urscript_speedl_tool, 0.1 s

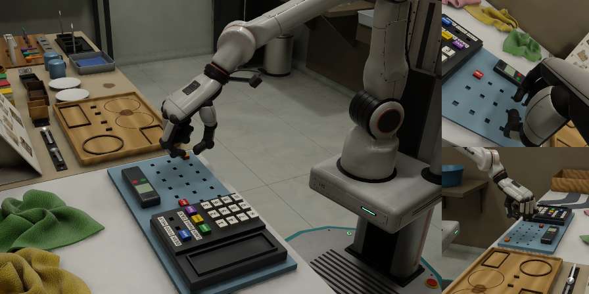R -64 579 1040, -1 100 -2, -89 -1 -45, 7, tips 24 46 155, 26 87 157, 9 62 105, -14 57 94, -30 56 84. Camera 655, 1 47 88, 100 -2 0

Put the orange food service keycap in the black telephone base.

speedl(in_tool([-0.197, -0.068, 0.037, 0.00, 0.00, 0.00]), a=5)
rq_move(244)
set_thumb([0.000, 0.000, 0.000])
set_index([0.000, 0.000, 0.000])
set_middle([0.000, 0.000, 0.000])
set_ring([0.000, 0.000, 0.000])
set_little([0.000, 0.000, 0.000])
